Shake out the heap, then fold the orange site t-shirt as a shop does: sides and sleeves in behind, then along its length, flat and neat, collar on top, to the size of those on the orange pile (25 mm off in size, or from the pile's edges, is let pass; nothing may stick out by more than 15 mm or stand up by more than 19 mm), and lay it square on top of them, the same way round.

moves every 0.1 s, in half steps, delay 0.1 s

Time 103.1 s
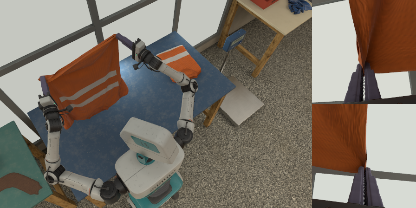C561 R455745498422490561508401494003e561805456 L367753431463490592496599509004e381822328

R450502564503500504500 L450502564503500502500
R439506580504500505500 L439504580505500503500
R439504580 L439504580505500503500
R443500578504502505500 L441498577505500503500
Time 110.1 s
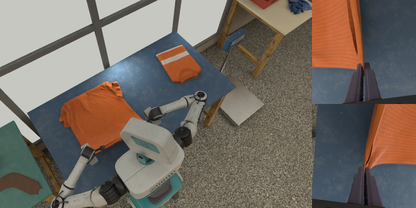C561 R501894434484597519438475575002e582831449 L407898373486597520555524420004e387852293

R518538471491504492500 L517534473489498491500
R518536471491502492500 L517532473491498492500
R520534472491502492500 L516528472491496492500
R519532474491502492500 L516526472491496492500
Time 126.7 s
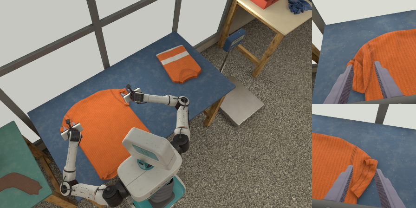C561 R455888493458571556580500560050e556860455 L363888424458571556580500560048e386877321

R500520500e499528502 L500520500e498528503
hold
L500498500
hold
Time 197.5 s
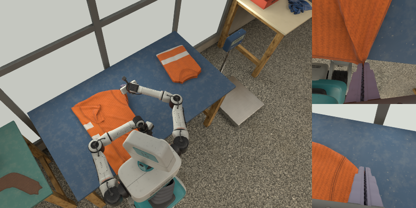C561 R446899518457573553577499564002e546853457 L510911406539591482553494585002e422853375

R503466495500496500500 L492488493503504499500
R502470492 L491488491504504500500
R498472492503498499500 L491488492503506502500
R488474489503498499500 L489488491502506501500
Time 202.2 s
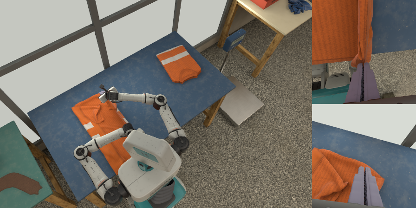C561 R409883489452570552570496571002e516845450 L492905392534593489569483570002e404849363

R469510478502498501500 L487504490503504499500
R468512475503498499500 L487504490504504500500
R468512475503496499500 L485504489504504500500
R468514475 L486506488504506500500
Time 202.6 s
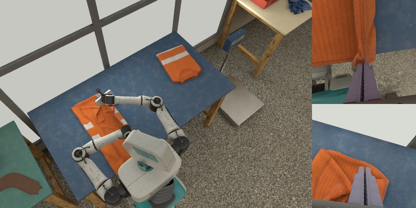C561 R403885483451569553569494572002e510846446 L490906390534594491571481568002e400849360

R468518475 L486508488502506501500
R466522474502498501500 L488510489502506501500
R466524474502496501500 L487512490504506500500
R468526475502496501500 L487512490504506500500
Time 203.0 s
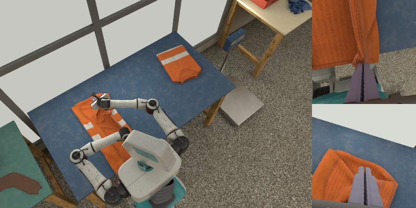C561 R395889478450569553568494573002e503848442 L487908388533594491574480564002e398851357

R472528477 L487512490504504500500
R476530482502498501500 L487514490504504500500
R478528483502496501500 L487514490504506500500
R481528485 L489514491503506502500
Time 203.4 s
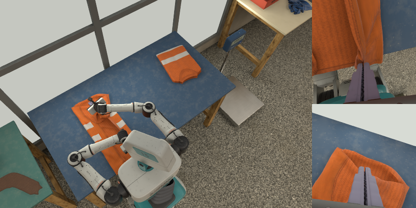C561 R389896473449568552567493574002e499851438 L484910386533594494576477561002e395852354

R483528486501498498500 L489514491503504502500
R484528488503498499500 L489514491502504501500
R487528490502498501500 L489514491503504499500
R489526491 L490514494503504499500
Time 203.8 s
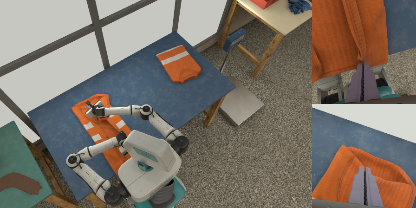C561 R385902471448568552565492575002e495854435 L481914384532595495578477558002e393854351

R489524491500496500500 L491512495503504502500
R491524492 L492510493503504502500
R494522494502498501500 L494510494503504499500
R494520494 L493510496
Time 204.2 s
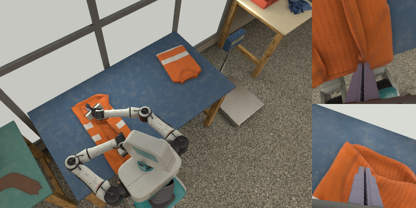C561 R383907469447568551564492576002e494857433 L479916382531595496580476555002e391855349

R494520494 L495510497502502501500
R494518494501498498500 L496508495502502501500
R495516497 L497508496502504501500
R497516498 L497508498
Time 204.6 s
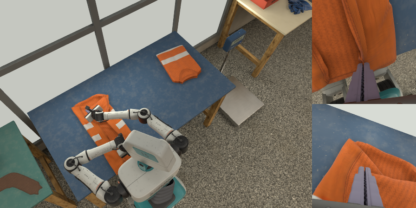C561 R382911468447567551563491577002e493859431 L478918382531595497581475553002e391856348

R497514498 L497506498502502501500
R497512498 L497504498503502499500
R499510497502498501500 L498504499
hold
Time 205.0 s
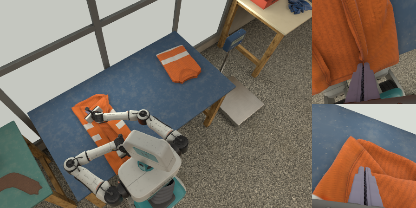C561 R381914467447567551563491577002e492861431 L477919381532595498582474551002e390857347

hold
hold
hold
R499492502497500501500 L502496501
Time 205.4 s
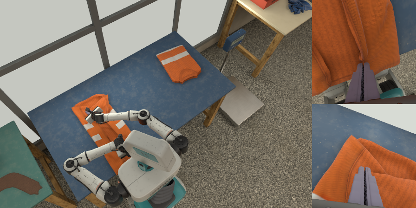C561 R381915467446567551563491577002e492861431 L477920381532595498582474551002e390857347

R501484503497498501500 L505492503497498501500
R503480502499496502500 L507488504
R503478502498496503500 L506488506498498499500
R503474504496496503500 L506486506498496499500
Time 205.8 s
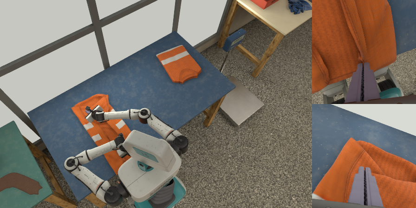C561 R382911468444567549561493579002e495859433 L479917382531595497581475553002e391856349

R504472505496496503500 L507486504
R507470504496496503500 L509486505497498501500
R509468505496494503500 L509484508496496500500
R508466507496494503500 L509484508497496498500
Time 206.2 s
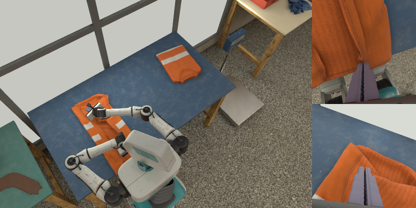C561 R383904469441567545559497581002e498856437 L480914383532595495580476556002e393854351

R508464507498494503500 L509484505498496499500
R509462508498494503500 L509484508497496501500
R513460510496496503500 L509484508496496500500
R514458512 L509486508496496500500
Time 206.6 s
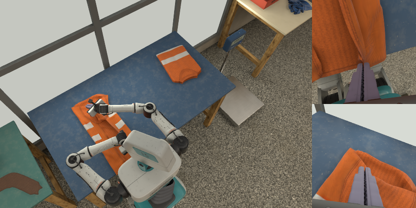C561 R386896471438566542556500583002e503853441 L482911385532595494578477559002e395852354

R514454512497500501500e514472512 L511486509497494498500
R516450512498502499500 L512484507497494498500
R521448516498504499500 L512484507497496501500
R522446517498504499500 L511486509497496501500
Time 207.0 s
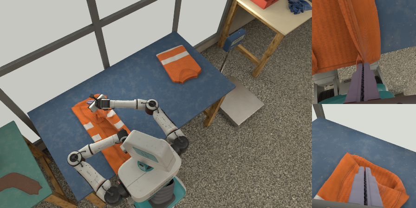C561 R389885473439567542557501582002e506847444 L485907387533594493575479562002e397850356

R524446518 L511486509496496500500
R524450518498504499500 L511486509497494498500
R525456521 L513488510497494498500
R527464522501504498500 L513490510497496498500
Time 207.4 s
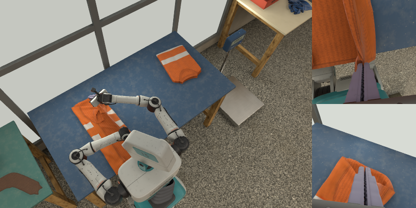C561 R395874478440568543559501581002e509842446 L488904388534594491573480566002e399849359

R527470522501504498500 L513492510496496500500
R528478520498504499500 L513494510497496501500
R530482524498504499500 L511494509497496501500
R532482525500504500500 L513494510497496498500
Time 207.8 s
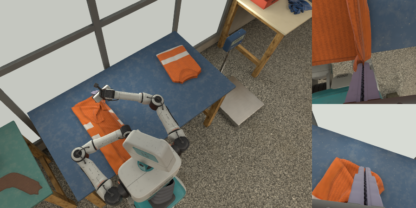C561 R401869482442569544561501579002e514839448 L490903391534594490571482568002e402848362

R532484525500504500500 L513494510497496498500
R534488526498504499500 L511496509498496499500
R534490526 L511496509497496501500
R532490525498502499500 L511496509497496501500
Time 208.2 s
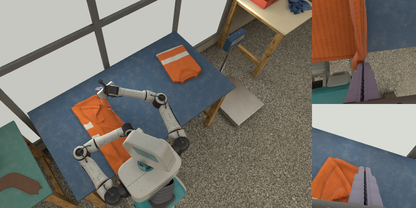C561 R409866488443569545563501577002e519838450 L493902393535593489569483571002e404847364

R530492524 L511498509498496499500
R528494523501502498500 L509498508498496499500
R527496522501504498500 L509500508
R526498519 L508500507497498501500
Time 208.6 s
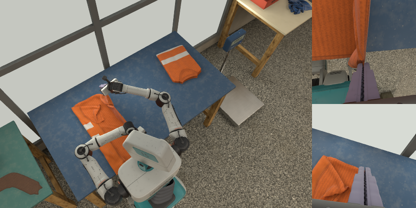C561 R415864493445569546565501576002e524838452 L495901394535593488567484573002e407847366

R522500517 L506500506
R514500512 L505498503498498499500
hold
R500500500500502500500 L500500500
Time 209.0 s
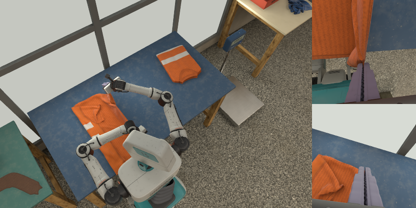C561 R418864496445570546565501576002e527838453 L496901395535593487566485574002e408847366

hold
hold
hold
hold
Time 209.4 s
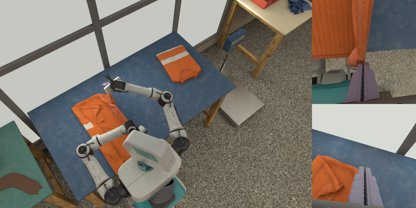C561 R418864495446570547566501575002e527838453 L496901395535593487566485574002e408847366

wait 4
R492500493500498500500 L497500498
R484502488 L494502494502502501500
R478504486 L492502493
R478504483499498502500 L492502493502502501500
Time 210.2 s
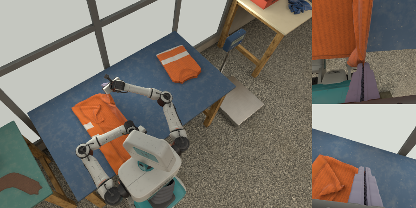C561 R416864494445570546565501576002e524838452 L495901394535593488567484573002e407847366

R476506482501496503500 L492502493502502501500
R474506481 L491504492503504499500
R471508479502498501500 L489504491
R471510479500498500500 L489504491502502501500
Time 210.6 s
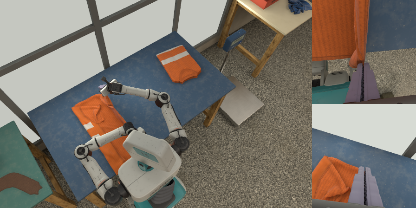C561 R410866490444569546564501577002e520838451 L493902393535593489568483571002e404848364

R471512479500496500500 L491504492502504501500
R471512479502496501500 L490506494502504501500
R468514475502496501500 L489506491503504499500
R468514475501496503500 L490506490504504500500
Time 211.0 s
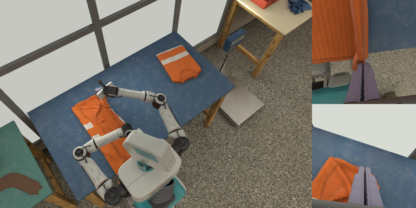C561 R404868485442568545562501579002e515840448 L491903391534593489570482569002e402848362

R468516475 L489506491503504502500
R466520474502496501500 L489508491502504501500
R465524473 L487508490503504499500
R465528473500496500500 L487510490504504500500
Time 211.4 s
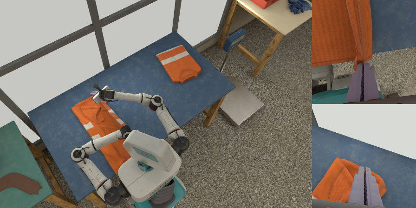C561 R396873479441568544560501580002e509842446 L488905389534594491572481567002e400849359

R465530473501496503500 L490510490503504502500
R468532475501496503500 L490510490502504501500
R470532476501496503500 L487512490503506499500
R472532477502496501500 L486512492504506500500
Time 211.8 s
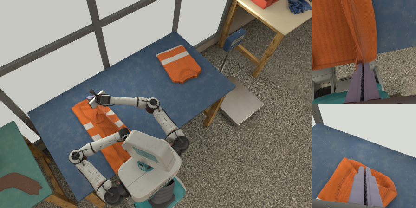C561 R389879474439567542557501582002e504845443 L486907387533594492574479564002e397850357

R475534479500496500500 L489512491503504502500
R476536482500496500500 L489514491502504501500
R477536485502496501500 L488516493503504499500
R479538484502496501500 L486516492504504500500
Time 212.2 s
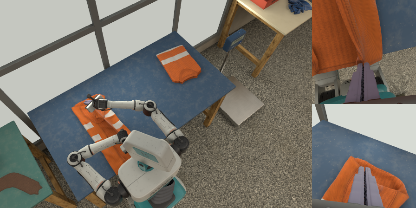C561 R383887469437566541555501583002e500849439 L483910385532594493577478561002e395852354

R481538485501496503500 L489514491504504500500
R483536486 L490514494502504501500
R485536489500498500500 L490516494502504501500
R489536491500496500500 L490514494502504501500
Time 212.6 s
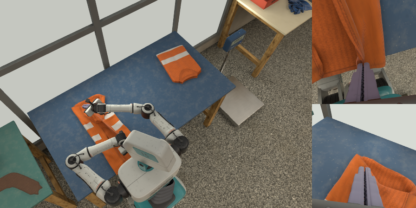C561 R379895466436566540553501585002e497853437 L480913384532595495578477558002e393854351

R491534492502496501500 L491512495504504500500
R494532494 L493512496
R496530495500498500500 L495510497502502501500
R496530495500496500500 L495510497502504501500
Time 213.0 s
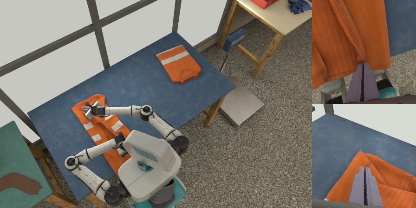C561 R377903465435565539552500586002e496857435 L479916383532595496580476555002e391855349

R495528497 L497510498
R496528495499498502500 L497508498503502499500
R496524495 L497506498503502499500
R498522499502498501500 L497506498502502501500
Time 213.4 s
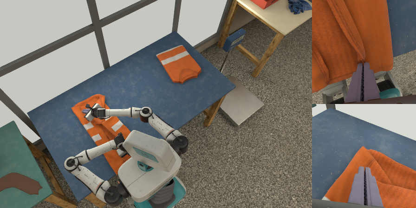C561 R376909464434565537550501587002e496860435 L478918382532595497581475553002e391856348

R498522499 L497508498502502501500
R498520499500498500500 L498506499502504501500
R498518499 L498504499
R500514500500498500500 L498504499
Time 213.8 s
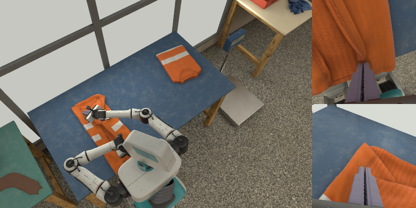C561 R376913464433565537549500587002e496863434 L477919382531595498582475551002e390856347

R500508500
L500502500
hold
hold
R502494501 L500496504
